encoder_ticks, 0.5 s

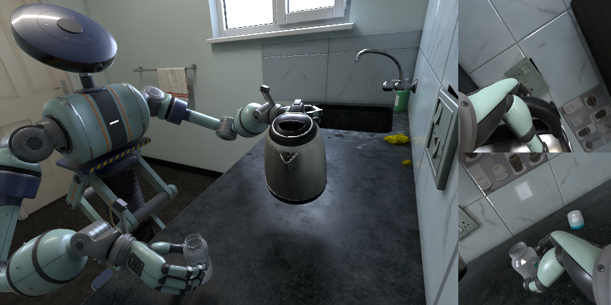R joints 15 42 -17 121 -152 50 -86, 584 -204 49, 46 75 -48, 85 -53 0, 45, tips 16 15 125, 21 75 126, 4 75 126, -12 72 122. L joints 52 34 -34 94 40 -26 107, 726 135 264, 42 -90 8, -91 -42 0, 55, tips 14 27 117, 21 -45 82, 5 -41 71, -10 -36 62. Torso joints 293. Camera 884 -471 481, -50 75 -43, 85 51 -11
2217,2530,1859,3429,318,2614,1064,45,16,15,125,21,75,126,4,75,126,-12,72,122,2642,2437,1656,3114,2507,1754,3261,55,14,27,117,21,-45,82,5,-41,71,-10,-36,62,293

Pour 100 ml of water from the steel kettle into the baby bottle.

2215,2531,1861,3431,317,2613,1065,42,15,18,125,21,73,126,4,74,125,-12,72,122,2778,2536,1450,2950,2790,1972,3190,53,12,26,117,22,-44,78,6,-42,65,-8,-37,55,294
